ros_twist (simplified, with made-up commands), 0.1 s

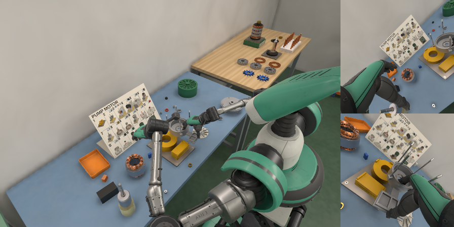R 466 -85 132, 4 0 -100, 100 8 4, 79, tips 15 -2 125, 24 96 127, 6 89 126, -10 43 56, -22 42 51. L 466 239 330, 0 0 -100, -99 16 0, 96, tips 15 12 123, 21 -106 124, 4 -106 125, -13 -107 122, -28 -104 102. Base. Camera -24 635 1056, 50 -55 -66, -76 -65 -3

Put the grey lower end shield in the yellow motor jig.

right_twist: {linear: {x: 0.109, y: 0.182, z: -0.025}, angular: {x: -0.01, y: 0.01, z: -0.23}}
right_gripper: {position: 0.064}
right_thumb: {thumb_x: 0.000, thumb_y: 0.000, thumb_z: 0.000}
right_index: {index_x: 0.000, index_y: 0.000, index_z: 0.000}
right_middle: {middle_x: 0.000, middle_y: 0.000, middle_z: 0.000}
right_ring: {ring_x: 0.000, ring_y: 0.000, ring_z: 0.000}
right_little: {little_x: 0.000, little_y: 0.000, little_z: 0.000}
left_twist: {linear: {x: 0.000, y: 0.000, z: 0.000}, angular: {x: 0.00, y: 0.00, z: 0.00}}
left_gripper: {position: 0.096}
left_thumb: {thumb_x: 0.000, thumb_y: 0.000, thumb_z: 0.000}
left_index: {index_x: 0.000, index_y: 0.000, index_z: 0.000}
left_middle: {middle_x: 0.000, middle_y: 0.000, middle_z: 0.000}
left_ring: {ring_x: 0.000, ring_y: 0.000, ring_z: 0.000}
left_little: {little_x: 0.000, little_y: 0.000, little_z: 0.000}
cmd_vel: {linear: {x: 0.000, y: 0.000}, angular: {z: 0.00}}
